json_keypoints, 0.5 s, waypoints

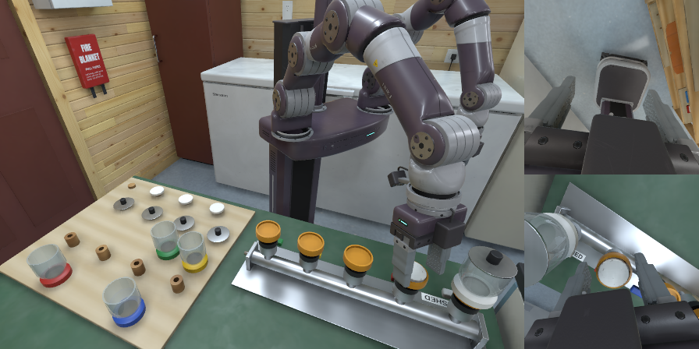R 570 -298 147, 18 -3 -98, -21 -98 0, 61. L 392 134 95, 0 0 -100, 0 -100 0, 94. Base. Camera 695 -672 537, -72 42 -54, 51 86 -2
{"right": {"points": [547.9, -293.8, 265.4, 578.0, -258.2, 147.7, 561.2, -337.4, 147.3]}, "left": {"points": [392.0, 133.5, 214.6, 391.8, 76.7, 94.5, 391.8, 190.7, 94.7]}, "base": [0.0, 0.0, 0.000]}

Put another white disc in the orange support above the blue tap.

{"right": {"points": [544.9, -296.0, 277.1, 575.2, -260.6, 159.3, 558.0, -339.7, 158.9]}, "left": {"points": [391.8, 133.5, 214.6, 391.7, 76.7, 94.5, 391.7, 190.7, 94.7]}, "base": [0.1, 0.1, 0.000]}
